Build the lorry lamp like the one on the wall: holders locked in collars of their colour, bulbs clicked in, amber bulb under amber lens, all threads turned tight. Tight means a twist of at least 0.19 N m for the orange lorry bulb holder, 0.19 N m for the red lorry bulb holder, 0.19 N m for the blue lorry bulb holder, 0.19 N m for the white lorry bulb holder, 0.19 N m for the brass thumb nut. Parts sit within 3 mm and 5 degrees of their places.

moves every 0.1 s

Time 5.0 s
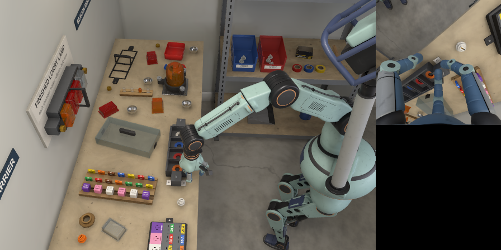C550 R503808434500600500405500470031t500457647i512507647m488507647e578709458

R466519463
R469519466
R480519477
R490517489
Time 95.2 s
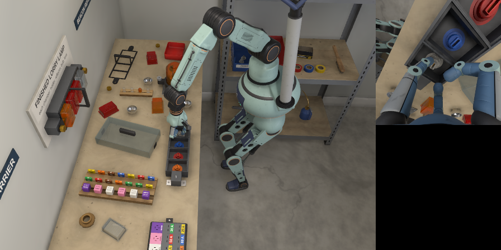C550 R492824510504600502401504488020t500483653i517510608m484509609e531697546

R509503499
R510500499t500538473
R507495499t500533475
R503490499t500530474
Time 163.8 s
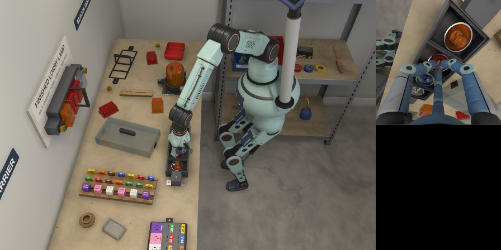C550 R491821479495600502400495500013t500487646i512507646m486507646e536704531

Rt500510495i486492492
Rm515493491
Rt500511495i485492491m516493491
hold
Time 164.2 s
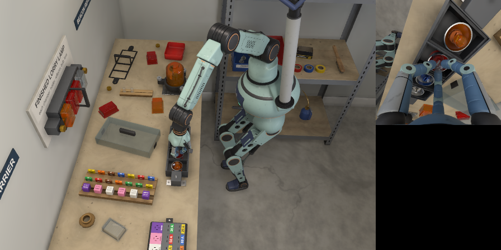C550 R491821479495600502400495500012t500487646i512507646m487507645e536704531

hold
R500504500t500517491i478488485m522489485
R500507500t500519489i475486482m525487482
R500509500t500519489i475486482m526487482
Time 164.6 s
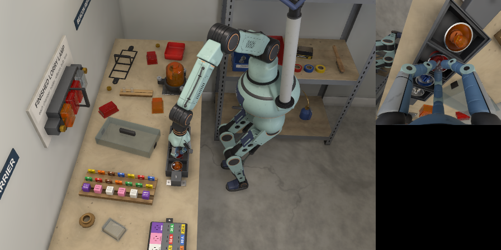C550 R491822479495600502400495500011t500487645i512507645m487507645e536704531

R500512500
R500513500i475486482
R500515500t500519489i475485482m525486483
R500516500
R499516500
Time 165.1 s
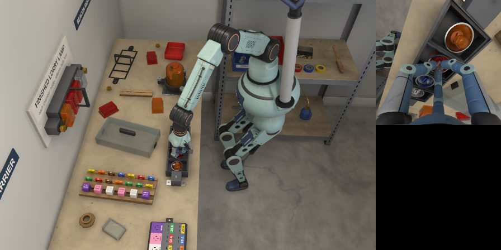C550 R492823479494600501400494500011t500488645i512507645m487507644e536705530

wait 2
R500512500
R500508500
R500504500
R500500500
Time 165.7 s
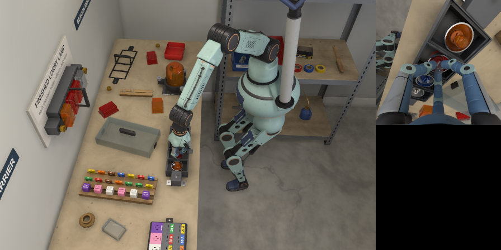C550 R492822479495600502400495500011t500488645i512507645m487507645e536704531

R500498500
R500497500
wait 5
R500499500t500510495i486492492m514493493
R500500500t500501500i499500500m501500500
Rt500498500i502501500m498501500
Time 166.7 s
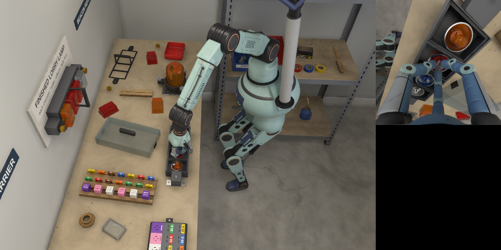C550 R491822479495600502400495500013t500486646i513507646m486507646e536704531

Rt500496500i503502500m497502500
R500500500t500497499
R500497500
R500489501t500498500i502501500
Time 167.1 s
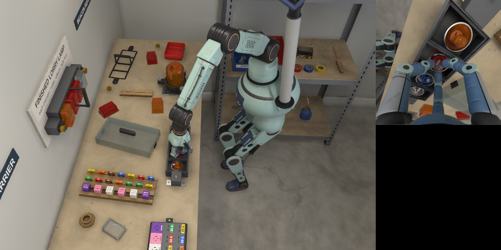C550 R491821479495600502400495500020t500483645i516509646m483509646e536704531

R499481504500499500500t500497501i502501500m499501500
R491480517500493499500t500497501
R482485531500486499500i502501501
R476490538500482499500m499501501
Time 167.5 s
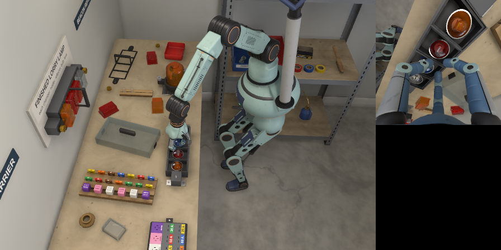C550 R488814486495600501401496489024t500480646i517510646m483510646e536698537

R475493540500481499500
R476495541501481499500
R476496541501481499500t500499500
R475497542501481499500
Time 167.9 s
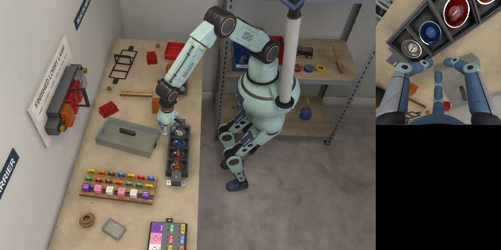C550 R477811503497600500408497461026t500479646i518510647m482510647e532695547

R476498541500481500500
R475498542500481500500
R476498541501481499500
R476499540501481499500
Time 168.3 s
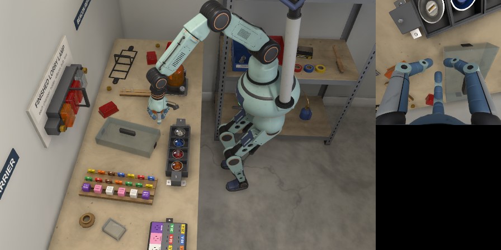C550 R468810519497600499420497440026t500479646i518510647m482510647e528695556

R475499541501481500500
R475499542501481500500
R476499541501481499500
R475500541501480499500
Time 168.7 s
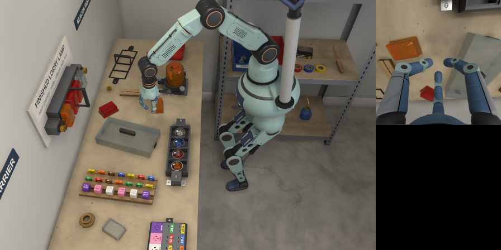C550 R456810539499600499443498418026t500479646i518510647m482510647e523697564

R475500541501481500500
R476501541501481500500
R476501541501481500500
R476501541501481500500
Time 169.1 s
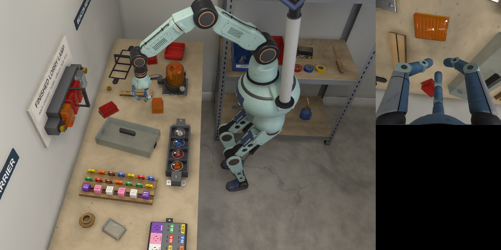C550 R446810555500600499466499406026t500479646i518510647m482511647e518701572

R476501540501482500500
R476503541501485500500
R475504543501488500500
R474505543
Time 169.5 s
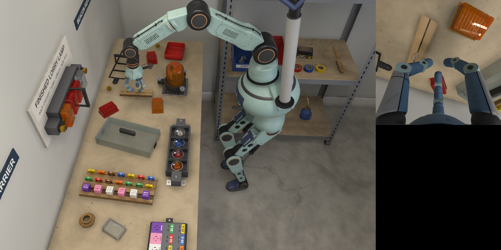C550 R436811573500600500490500401026t500479646i518510647m482511647e512709580

R475508542501498500500
R483512529
R492514515
R497509505
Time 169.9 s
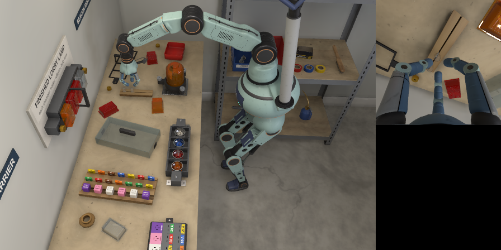C550 R427816588501600500494500400026t500479646i518510647m482511647e506719586

hold
hold
hold
hold
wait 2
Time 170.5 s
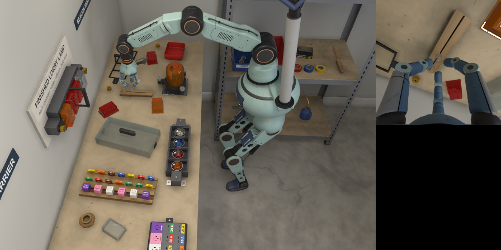C550 R426816588500600501494501400026t500479646i518510647m482511647e506719586

R499508500
R499516499
R499519499
R499517499
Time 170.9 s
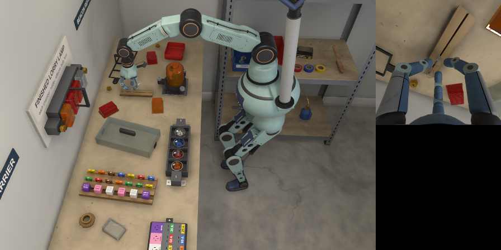C550 R426823588500600501494501400026t500479646i518510647m482511647e505723586

R500516500
R500511500499500501500
R500506500
hold
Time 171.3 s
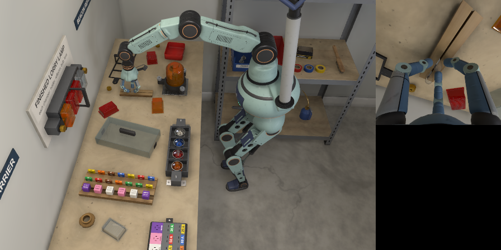C550 R426827588500600500494500400026t500479646i518510647m482511647e504725586

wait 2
Rt500504501i495497500m505497500
hold
Rt500505500i495497500m505497500
Rt500506500i495497500m505497500
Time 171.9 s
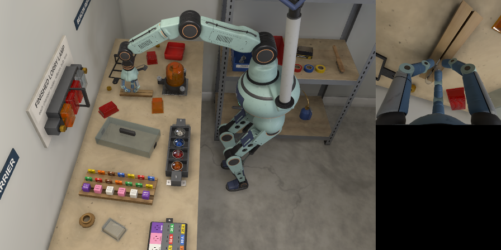C550 R426827588500600500494500400018t500482647i515508647m485508647e504725586

Rt500506500i495497500m505497500
Rt500505497i493496496m507496496
R500501500t500509495i487493492m513493492
Rt500513492i483490488m518490488
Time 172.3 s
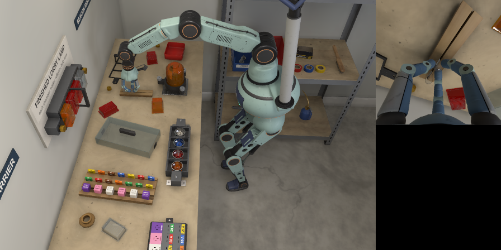C550 R426827588500600500494500400014t500484647i513507647m487507648e504725586

R500496500m517491489
R500489499i484491490
R505483493500496500500m516491490
R512479483500489500500
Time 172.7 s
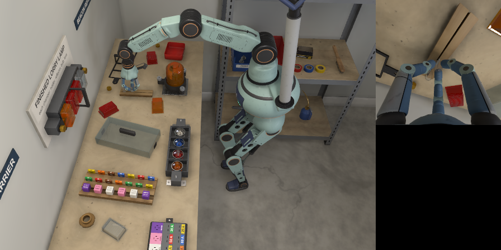C550 R427823587500600500496500400013t500485646i512507646m488507646e505722586

R519479473501483500500
R524483466501480499500
R526487463500479499500
R526490462499478499500
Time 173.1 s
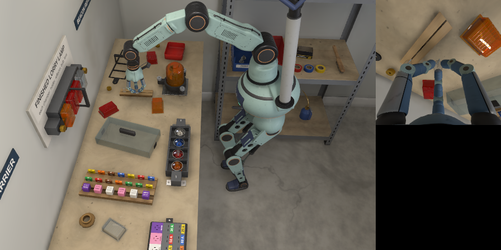C550 R436815573500600500524500403013t500485646i512507646m488507646e512709579

R527491461500478500500
R527492461500478500500
R527493462500478499500
R527495461500478499500
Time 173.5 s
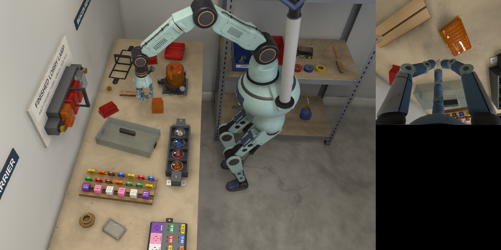C550 R447812559499600500551501414013t500485646i512507646m488507646e519700571

R527495461500478499500
R527496461500479499500
R527496462500479500500
R527497461499478500500
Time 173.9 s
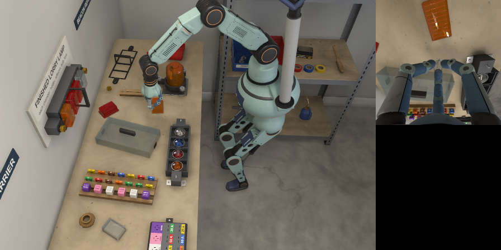C550 R459810542500600501576501435013t500485646i512507646m488507646e525694564

R527497461499478499500
R527498461500479499500
R527499462500479500500
R527499462500479500500
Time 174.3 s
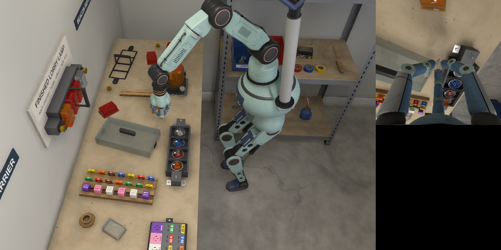C550 R472809523499600500594501467013t500485646i512507646m488507646e531691557

R528500461500480499500
R528500460500482499500
R528503459499488500500
R529505459499495500500
